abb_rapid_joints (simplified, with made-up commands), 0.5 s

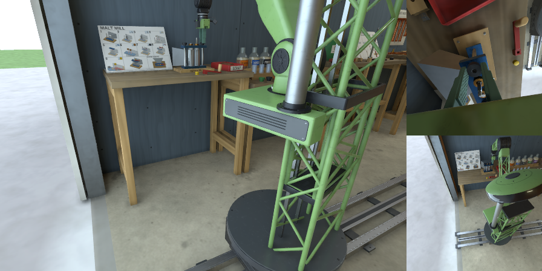R joints 17 37 92 0 51 88, 863 -245 967, 0 0 -100, -96 26 0, 27. Torso joints 560. Base. Camera -367 773 1018, 70 -59 -40, -64 -77 1
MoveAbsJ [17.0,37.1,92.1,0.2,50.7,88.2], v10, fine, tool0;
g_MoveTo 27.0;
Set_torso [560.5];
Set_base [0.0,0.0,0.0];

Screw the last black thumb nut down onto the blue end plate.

MoveAbsJ [17.0,37.1,92.1,0.1,50.7,134.0], v10, fine, tool0;
g_MoveTo 0.1;
Set_base [0.1,0.2,0.0];
